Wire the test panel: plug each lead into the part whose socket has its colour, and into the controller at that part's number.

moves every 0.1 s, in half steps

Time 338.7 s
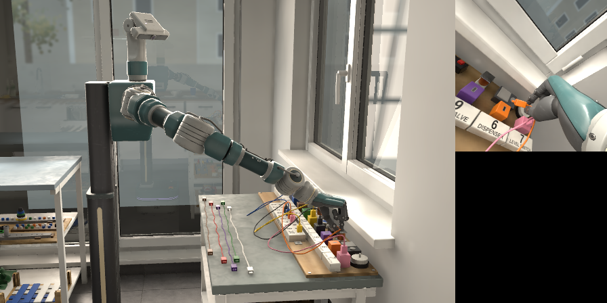C512 R588633587531594490595469509000t514536625i518551626m506545563r490542557l479541552e477559586

R466484496505498516500e502446494
R478494501m500499503r500500502l500499502e500474498
R488500507r500500502e500496500
Re502502502
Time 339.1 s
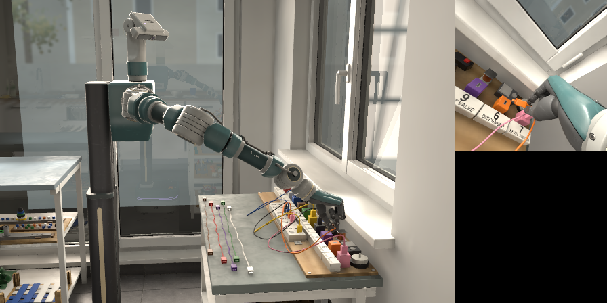C512 R585632587527596492596474509000t514537625i517551626m506544567r490542559l478541554e477553585

Rm500500501l501500501
hold
hold
hold
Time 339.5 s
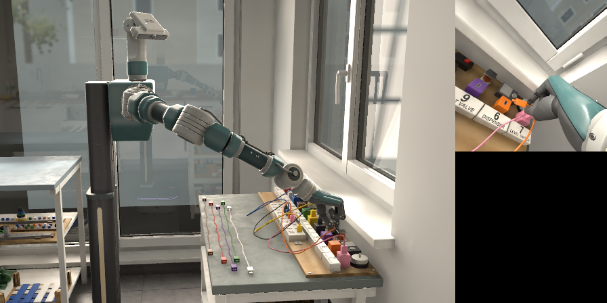C512 R585632587527596492596474509000t514537625i517551626m506544567r490542560l479541554e477552585

R492500508
hold
hold
hold
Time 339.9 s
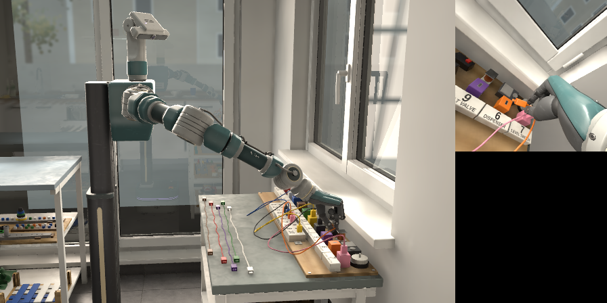C512 R584633587527596492596474509000t514537625i517551626m506544567r490542560l479541555e476553585

R470494506
R440490507
R413484513
R401482523t502509497i501491497
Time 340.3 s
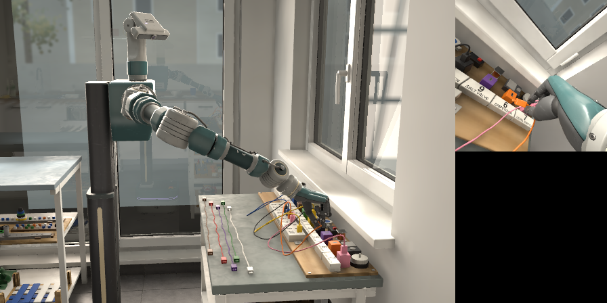C512 R574631588527596492596474509000t514537625i517551626m506544567r490542560l479541555e465554578

R400484538502500500500t502510497i501490497m500500499r500500499l500500499
R403488551506498502500t502511496i501489496m500500498
R409490565508498504500t502513496i501489496r500501498l500501498
R414492573508498504500t502514496i502488496m500501498r500501498l500501498
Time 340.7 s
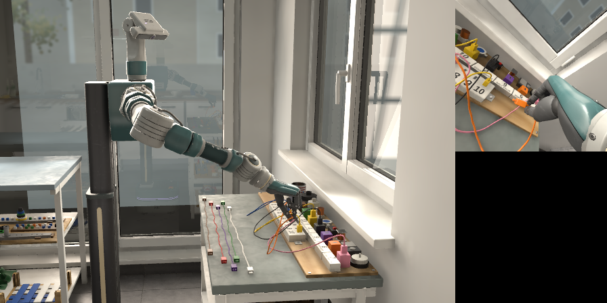C512 R554627598526596495596474508000t514536625i517550625m506544566r490542559l478541553e449552571

R422494580510498503500i502488495m500501498r500501498l500501498
R429496586512498503500m500501498r500501498
R435498592512498503500
R441498593510496503500t502512496i502489496m500500499
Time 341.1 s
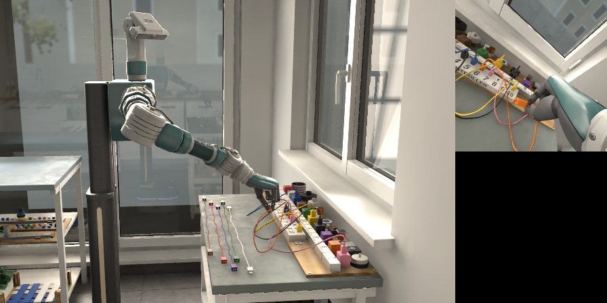C512 R537626618524597503597475508000t513537625i517550625m506545563r490543556l478542551e444550569

R447498595510496503500t502513496i502488496
R451500599512498503500
R456502603512498503500e533516510
R458502602512498503500t503515495i502488495e543514514
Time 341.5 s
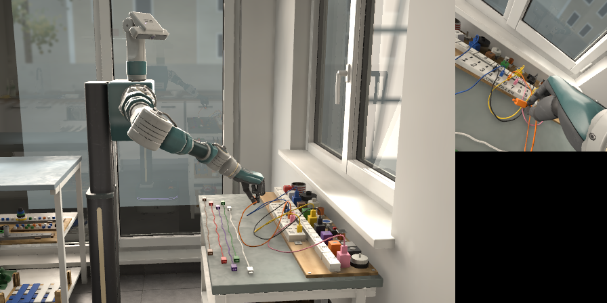C512 R529627637522597511597477507000t513536625i517549625m506545563r490543556l478542551e448553570

R464502604512496503500e547526519
R466504606512496503500e551534523
R468506606512498503500e558538529
R472504606512498503500e562542539
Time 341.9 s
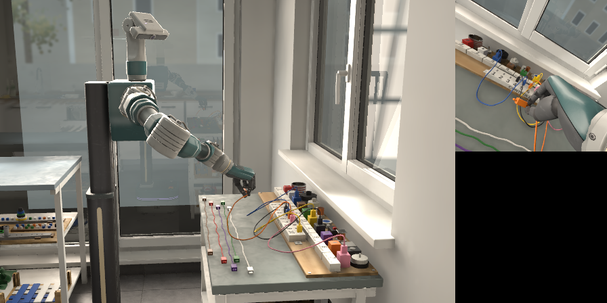C512 R521628663520596521597479507000t513537625i517550625m506545563r490543556l478542551e460560576

R474506606512498503500e565546546
R476508607512498503500e565550554
R480510609512498501500e564554563
R484512609512498501500e560554569
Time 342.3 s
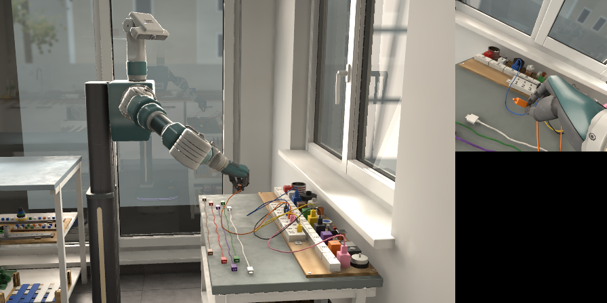C512 R517630686517594530598480506000t513537625i517550625m506545563r490543556l478542551e474571588

R484512607510498501500e554552575
R486514607510498503500e549552581
R490516609510498501500e543550586
R492518609510498501500e535548588
